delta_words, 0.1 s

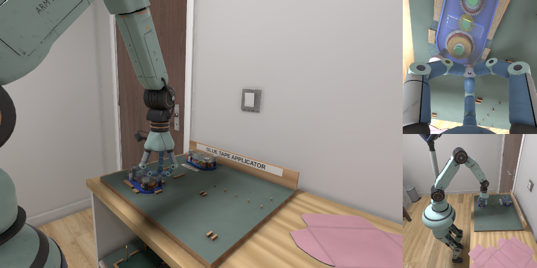R -124 295 652, 0 100 -1, 83 1 56, 16, tips 0 -16 132, 14 7 132, -14 8 132. Base. Camera 357, 1 23 97, 100 -4 0

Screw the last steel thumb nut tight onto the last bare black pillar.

R left 1 down 2 cw 27 close 15t500503498i495498498m505497498 B500500500
